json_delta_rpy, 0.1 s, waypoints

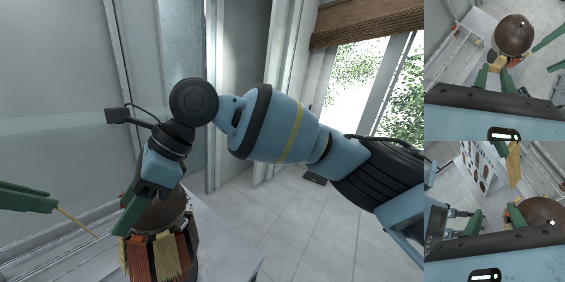R 405 122 403, -19 58 -79, 95 31 0, 55. L 417 259 420, 52 -31 -79, -52 -85 -1, 27. Base. Camera 214 -7 592, 94 -7 -34, -7 -100 0

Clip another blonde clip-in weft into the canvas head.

{"right": {"position": {"x": 0.6, "y": 21.1, "z": 20.4}, "rotation": {"roll": 1.1, "pitch": 0.2, "yaw": 16.4}}, "left": {"position": {"x": -42.9, "y": -31.6, "z": 16.2}, "rotation": {"roll": 2.9, "pitch": 5.9, "yaw": -8.7}, "grip": 0.13}, "base": {"forward": 0.1, "left": -0.1, "turn_left": 0.0}}
